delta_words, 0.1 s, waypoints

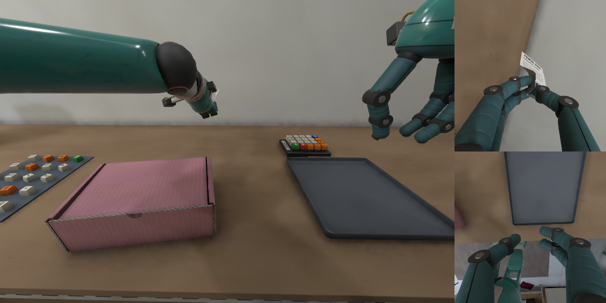R 240 83 225, 1 100 1, 100 -1 0, 30, tips 0 -24 146, 12 23 147, -12 23 147. L -51 111 506, 14 42 90, -24 -87 44, 0, tips 0 5 144, 12 -5 146, -12 -4 145. Base. Head 0 28. Camera 275, 0 47 88, 100 0 0

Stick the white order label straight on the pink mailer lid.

R up 1 near 1 tipaway 0 close 1t500500500i500500500m500500500 L right 0t500495498i500507496m500506497 B500533518 E503499
